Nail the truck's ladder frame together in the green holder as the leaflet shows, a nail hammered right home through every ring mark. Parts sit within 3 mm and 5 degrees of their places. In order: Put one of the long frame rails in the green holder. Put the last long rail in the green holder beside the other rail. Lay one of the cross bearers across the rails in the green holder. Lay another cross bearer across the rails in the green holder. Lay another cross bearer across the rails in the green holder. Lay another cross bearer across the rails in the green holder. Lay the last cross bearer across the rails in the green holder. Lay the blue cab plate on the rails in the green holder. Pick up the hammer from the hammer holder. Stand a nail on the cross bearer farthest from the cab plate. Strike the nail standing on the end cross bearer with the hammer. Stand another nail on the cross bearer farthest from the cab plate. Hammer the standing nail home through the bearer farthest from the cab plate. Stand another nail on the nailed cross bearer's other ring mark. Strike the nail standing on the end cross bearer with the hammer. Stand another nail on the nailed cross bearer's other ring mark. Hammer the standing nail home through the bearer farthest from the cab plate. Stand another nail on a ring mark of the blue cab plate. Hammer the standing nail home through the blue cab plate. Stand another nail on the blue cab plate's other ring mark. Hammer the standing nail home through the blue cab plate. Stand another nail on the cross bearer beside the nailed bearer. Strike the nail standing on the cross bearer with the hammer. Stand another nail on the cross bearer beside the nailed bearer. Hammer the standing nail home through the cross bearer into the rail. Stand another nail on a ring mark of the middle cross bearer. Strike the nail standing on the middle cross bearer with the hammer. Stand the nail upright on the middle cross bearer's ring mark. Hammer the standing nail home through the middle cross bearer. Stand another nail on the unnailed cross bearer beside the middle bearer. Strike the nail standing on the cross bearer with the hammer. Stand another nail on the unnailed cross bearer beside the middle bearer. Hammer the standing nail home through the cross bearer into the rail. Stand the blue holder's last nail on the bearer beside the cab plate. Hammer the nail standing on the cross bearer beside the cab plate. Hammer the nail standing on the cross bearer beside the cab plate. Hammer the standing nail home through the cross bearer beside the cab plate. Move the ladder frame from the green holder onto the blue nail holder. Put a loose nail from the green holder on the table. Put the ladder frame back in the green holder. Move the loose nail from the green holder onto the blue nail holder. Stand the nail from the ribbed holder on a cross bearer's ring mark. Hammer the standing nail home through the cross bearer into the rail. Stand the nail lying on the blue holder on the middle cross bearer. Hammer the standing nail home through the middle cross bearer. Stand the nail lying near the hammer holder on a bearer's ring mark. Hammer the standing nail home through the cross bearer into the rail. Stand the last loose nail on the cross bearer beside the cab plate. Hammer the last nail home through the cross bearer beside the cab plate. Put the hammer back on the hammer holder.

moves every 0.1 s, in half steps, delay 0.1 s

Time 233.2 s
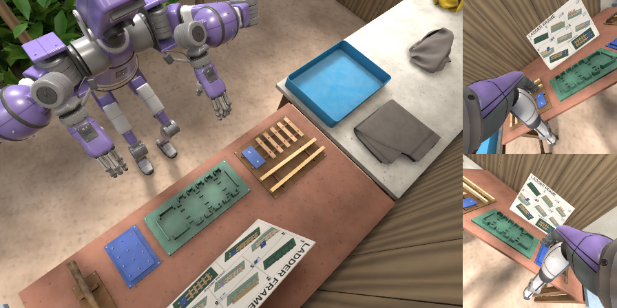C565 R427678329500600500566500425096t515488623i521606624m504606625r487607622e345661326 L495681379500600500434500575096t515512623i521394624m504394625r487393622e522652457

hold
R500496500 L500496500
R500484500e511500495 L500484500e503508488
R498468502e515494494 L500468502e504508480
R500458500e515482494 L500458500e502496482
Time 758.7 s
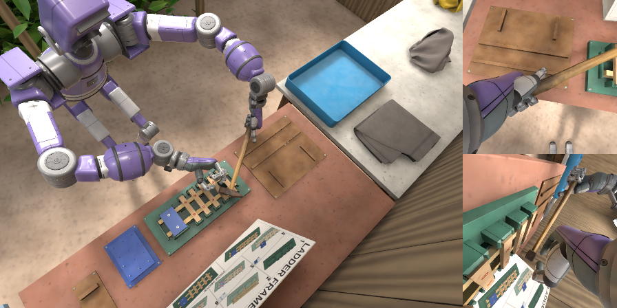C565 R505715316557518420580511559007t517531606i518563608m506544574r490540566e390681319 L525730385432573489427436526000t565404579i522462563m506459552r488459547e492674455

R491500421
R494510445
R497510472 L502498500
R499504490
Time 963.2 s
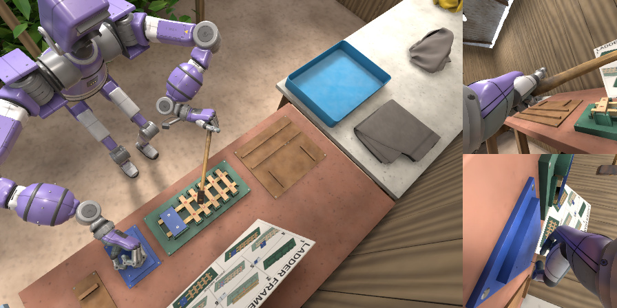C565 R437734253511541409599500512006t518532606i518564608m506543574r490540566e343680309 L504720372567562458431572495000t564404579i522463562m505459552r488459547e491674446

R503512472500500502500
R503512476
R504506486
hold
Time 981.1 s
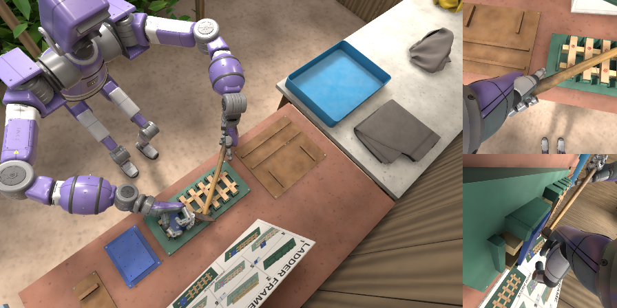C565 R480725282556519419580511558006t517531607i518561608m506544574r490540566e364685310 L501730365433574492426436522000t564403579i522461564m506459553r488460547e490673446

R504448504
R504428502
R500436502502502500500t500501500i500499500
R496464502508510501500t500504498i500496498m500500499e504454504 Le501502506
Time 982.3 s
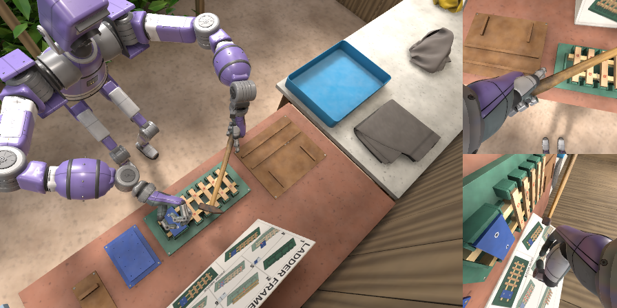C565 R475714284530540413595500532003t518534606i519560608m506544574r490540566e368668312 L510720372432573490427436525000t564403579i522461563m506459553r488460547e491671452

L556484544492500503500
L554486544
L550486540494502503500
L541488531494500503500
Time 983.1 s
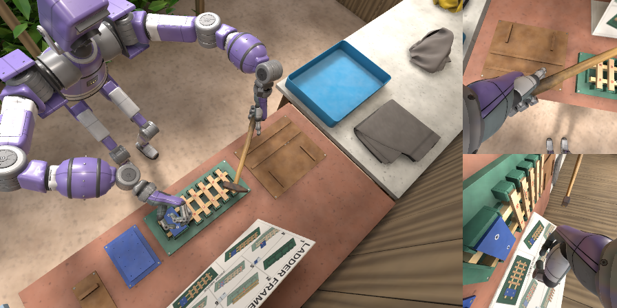C565 R475714283528541413595501531004t518533606i518561608m506544575r490540566e368668312 L526715385430571487429435527000t564403579i522461563m506459553r488460547e491672453

hold
R503500508510500503500
R504500517519498506500
R508498521525496511500
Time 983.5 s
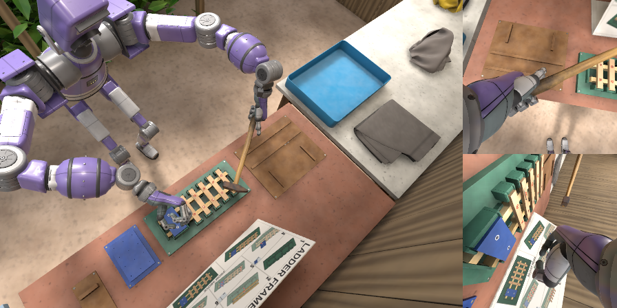C565 R475714285528545415595501531004t518533606i518561608m506544575r490540566e369665312 L527715385430571488429435527000t564403579i522461563m506459553r488460547e491672453

R510500523531496513500 L500498500494500501500
R509498527535496514500e517470514 Le500492502
R509498527533498514500e515484510
R509500525533498514500e517490508 Le500494500
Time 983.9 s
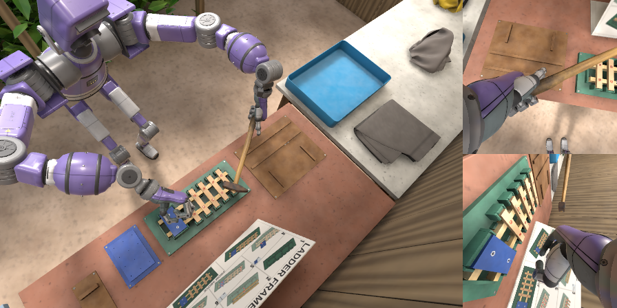C565 R477715290525565428594502534004t518533606i518561608m506544575r490540566e372659315 L527715385430570487429435528000t564403579i522461563m506459553r488460547e491672453

R511500525535496514500e517500506
R511500527535496512500e518516500
R509504527535496514500e520522500
R509502525535496514500e528520503
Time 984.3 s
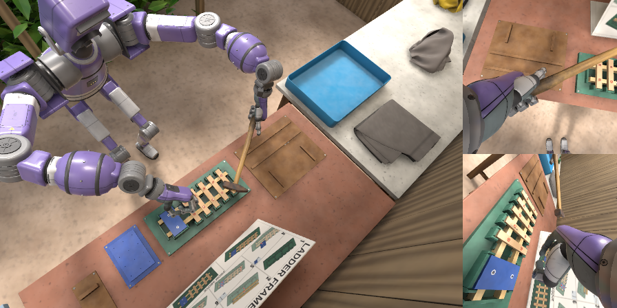C565 R479716297519583447593503537004t518533606i518561608m506544575r490540566e376661316 L527715385430570487429435528000t564403579i522461563m506459553r488460547e491671453

R511502527535496514500
R511502525533496514500
R511504525533496514500
R511504525535496514500
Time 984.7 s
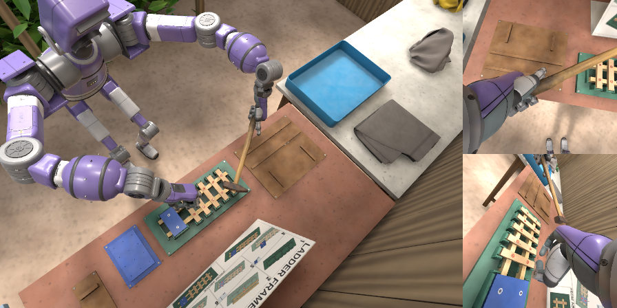C565 R481717303510595470591503541004t518533606i518561608m506544575r490540566e384666317 L527715385430570487429435528000t564403579i522461563m506459553r488460547e491672453

R511504525535496514500
R511504525535496514500
R511506525533496514500
R510514521531498511500
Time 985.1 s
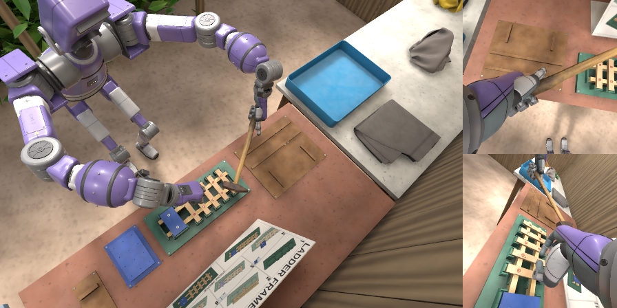C565 R483718310500600496590502544004t518533606i518561608m506544575r490540566e395672322 L527715385430570487429435528000t564403579i522461563m506459553r488460547e491672453

R508524519527498511500
R505536513517498508500
R503540508
R500526502502500500500
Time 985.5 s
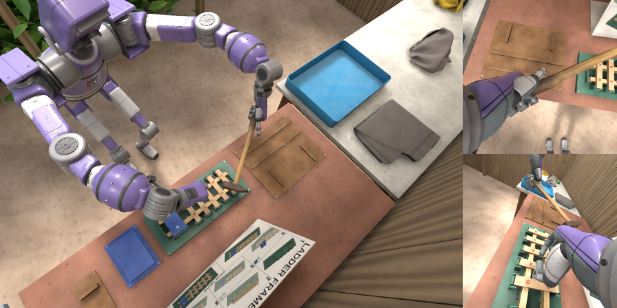C565 R484724314494599512589500546004t518533606i518561608m506544575r490540566e403678328 L527715385430570487429435528000t564403579i522461563m506459553r488460547e491672453

hold
hold
hold
R500512500
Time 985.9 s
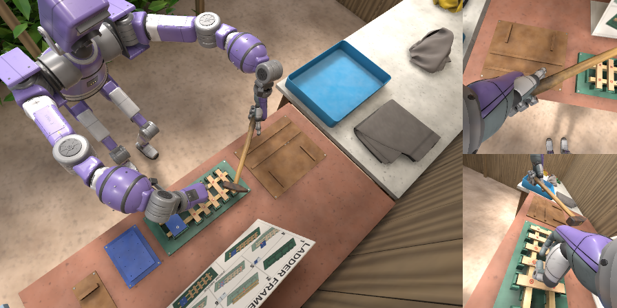C565 R484726314494599513589500546004t518533606i518561608m506544575r490540566e403679328 L527715385430570487429435528000t564403579i522461563m506459553r488460547e491672453

R500524498 L500498500
R498528498
R500520500
R500516500
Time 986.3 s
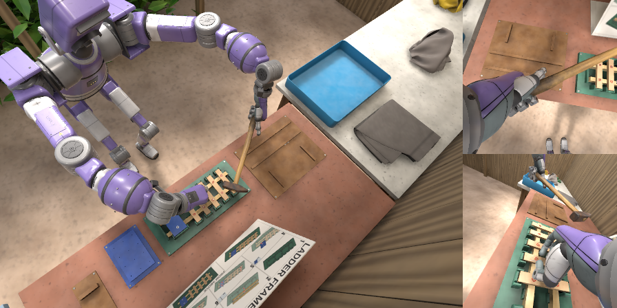C565 R484731314494599512589500546004t518533606i518561608m506544575r490540566e403682328 L527715385430570487429435528000t564403579i522461563m506459553r488460547e491672453

R500514502
R500510500
hold
hold
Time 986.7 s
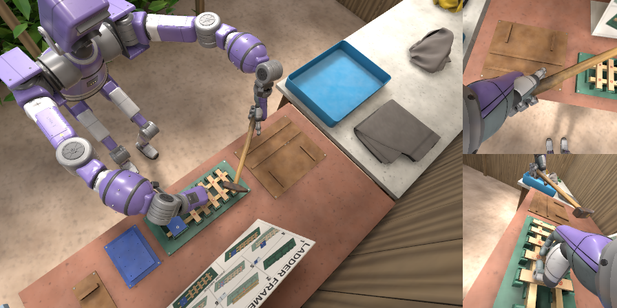C565 R484733314494599512589500546004t518533606i518561608m506544575r490540566e403683328 L527715385430570487429435528000t564403579i522461563m506459553r488460547e491672453

hold
hold
Ri499500500
R498502500
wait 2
R500502500500500502500
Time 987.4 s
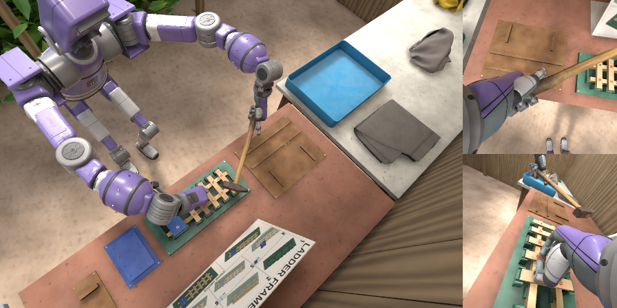C565 R484733314494599512589500546004t518533606i518561608m506544575r490540566e403683328 L526715385430570487429435528000t564403579i522461563m506459553r488460547e491672453

hold
hold
hold
Rt500505500i501496501
hold
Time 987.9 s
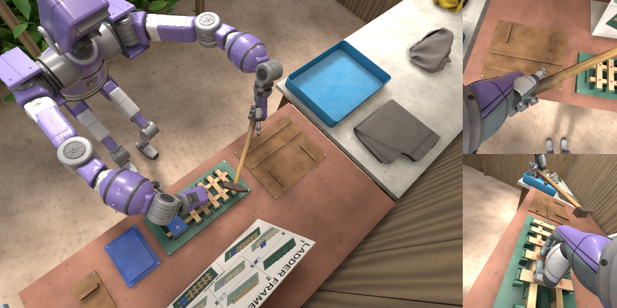C565 R484733314493599512589500546004t518533606i518561607m506544575r490540566e403683328 L526715385430570487429435528000t564403579i522461563m506459553r488460547e491672453

R500500500i501496500
Ri500495500
Ri500495500
Rt500501500
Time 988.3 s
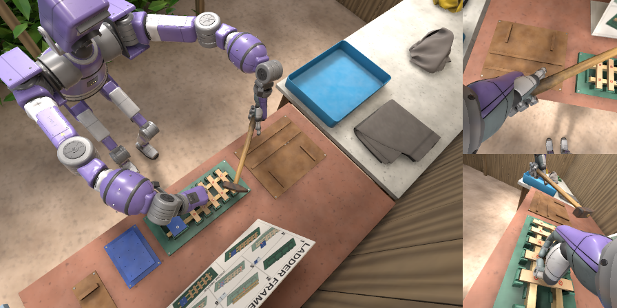C565 R484733314493599512589501546000t518538606i519555608m506544575r490540566e403683328 L527715385430570487429435528000t564403579i522461563m506459553r488460547e491672453

Rt499503500i500497500
Rt500501500
Rt500501499i500498499m500500499r500500499
Rt501503498i501497498m500500497r500500497
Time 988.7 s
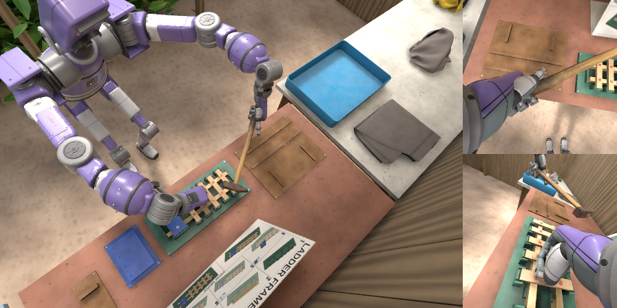C565 R484733314493599512589501546000t517539607i519552608m506544574r490540566e403683328 L526715385430570487429435528000t564403579i522461563m506459553r488460547e491672453

hold
R500502502t500504498i500497498m500500497r500500497
Ri500497499m500500497r500500497
Rm500500497
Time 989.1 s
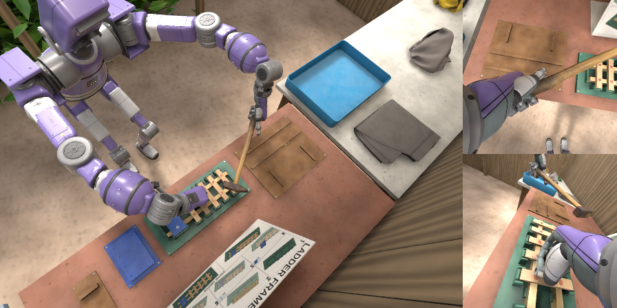C565 R484733314493599512589500546000t517539606i519551607m507544571r490540563e403683328 L526715385430570487429435528000t564403579i522461563m506459553r488460547e491672453

Rm500500497r500500497
Rm500500497r500501497
hold
Rm500500497r500501498
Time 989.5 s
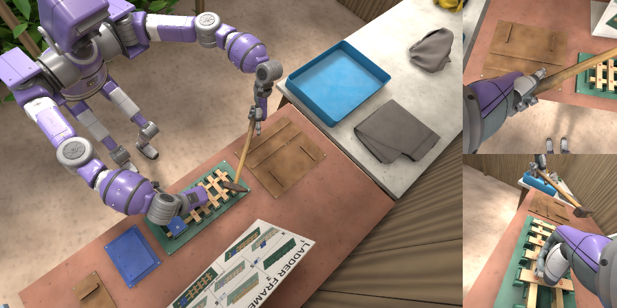C565 R484733314493599512589500546000t517539606i519550607m507544567r490541559e403683328 L526715385430570487429435528000t564403579i522461563m506459553r488460547e491672453

hold
hold
R500494500
R500490500
R500484500
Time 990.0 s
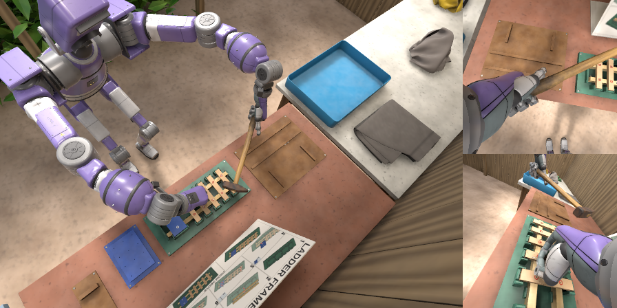C565 R484732314493599512589500546000t517539606i519550608m507544565r490542557e403682328 L527715385430570487429435528000t564403579i522461563m506459553r488460547e491672453

R500482500
R500478500
R500476500
R500484500
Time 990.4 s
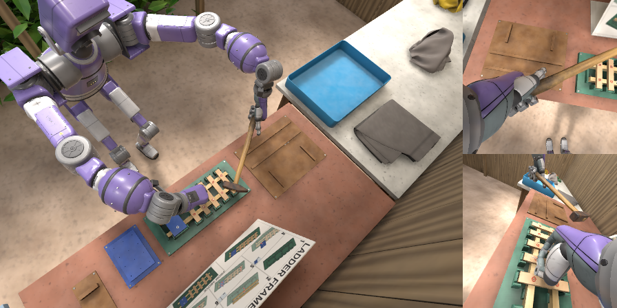C565 R484728314493599512589500546000t517539606i519550608m507544565r490542557e403680328 L527715385430570487429435528000t564403579i522461563m506459553r488460547e491672453

hold
hold
R498476498498500500500
R497454494494502497500
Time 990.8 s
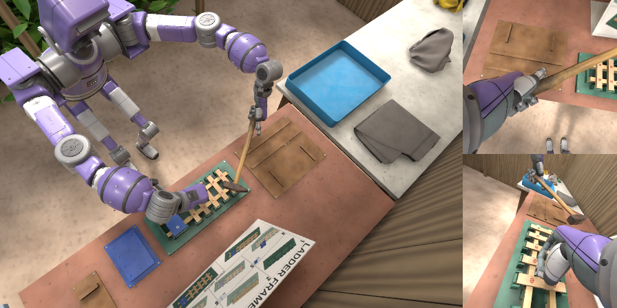C565 R484727314493599512589501546000t517539606i519550608m507544565r490542557e403679328 L527715385430570487429435528000t564403579i522461563m506459553r488460547e491672453

R492454483485502492500
R489466473475502489500
R486480466469504489500
R486490466467504486500e437476467
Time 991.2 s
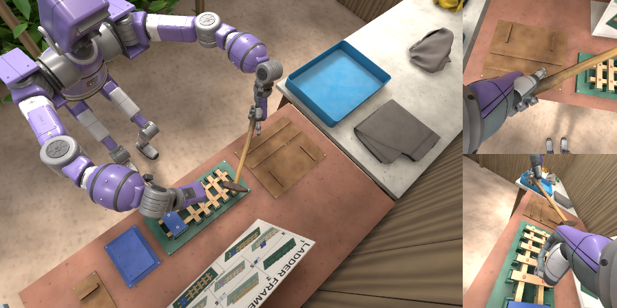C565 R483718309499600499590502544000t517539606i519550608m507544565r490542557e394673322 L526715385430570487429435528000t564403579i522461563m506459553r488460547e491672453

R484494464466504484500e441474469
R484496462465504486500
R486498462465504486500
R486498462465504486500 L498500498
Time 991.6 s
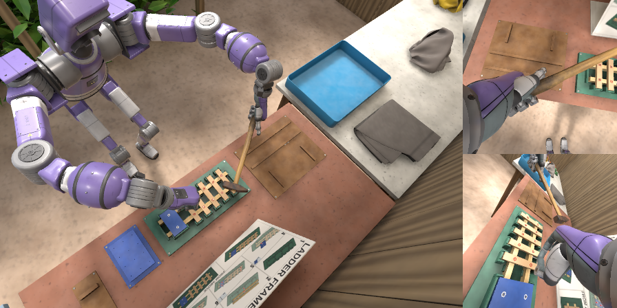C565 R480717300509596473591503541000t517539606i519550608m507544565r490542557e382668316 L526715385430570487429435528000t564403579i522461563m506459553r488460547e491671453

R484498462466504484500 L483502486
R486498464467504486500 L469506470
R486498462467504486500e464482494 L460508461
R486498462465504486500 L454510457
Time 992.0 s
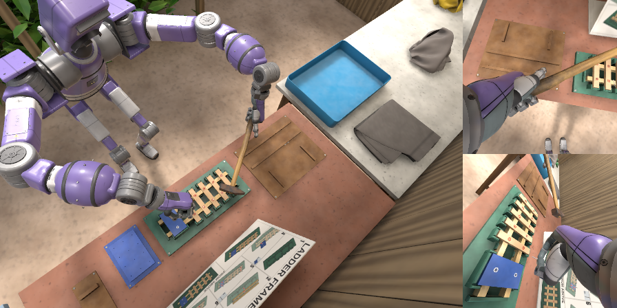C565 R478716291517585450593503537000t517539606i519550608m507544565r490542557e374666314 L522716381430570487429435528000t564403579i522461563m506459553r488460547e491672453

R484498462465504486500 L453510455
R486500462465504486500 L453508455
R486502460465504486500 L453510455
R488502462465502486500t501503499i501497497m500501500r500501500 L454510459e500496484
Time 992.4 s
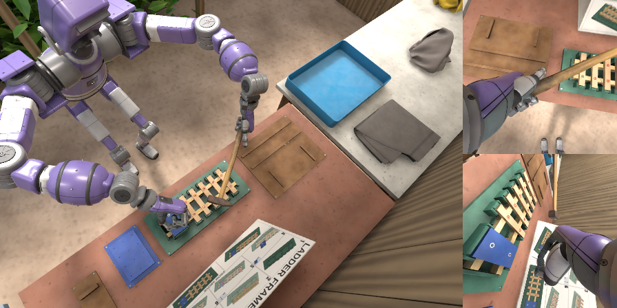C565 R475715282524567430594502534000t517539606i519550608m507544565r490542557e368666312 L512719371430570487429435528000t564403579i522461563m506459553r488460547e491673450

R488498462467502486500 L462508464e498494486
R490498465469504487500 L469504470e499498488
R491504473475504491500 L483506486e502504496
R492500481481502492500 Le502502500
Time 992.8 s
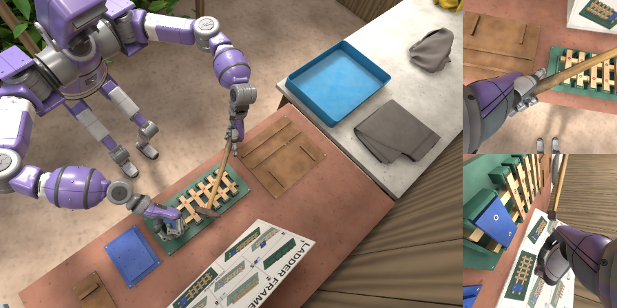C565 R473715273528547416595500531000t518540606i520551607m507545565r490542557e364673310 L504721364430570487429435528000t565403579i522461563m506459553r488460547e490672447

R495494489489500495500
hold
hold
R500502500
